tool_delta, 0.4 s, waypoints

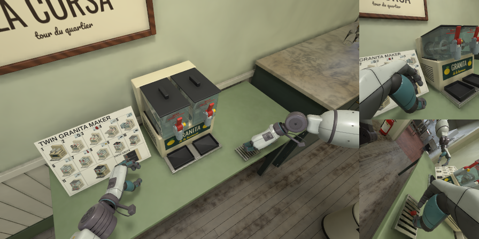R 353 814 509, -18 93 33, -91 -3 -41, 16, tips 21 32 154, 23 83 155, 8 54 93. L -202 731 327, 33 81 47, 31 38 -87, 36, tips 22 -29 154, 34 -86 154, 9 -86 155. Base. Camera 869, -2 75 66, 100 2 0

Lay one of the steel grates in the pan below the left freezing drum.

R506499517500500500501t500500500i499501500m500500500 L500500500500500500501t500501500m500500500 B500500500
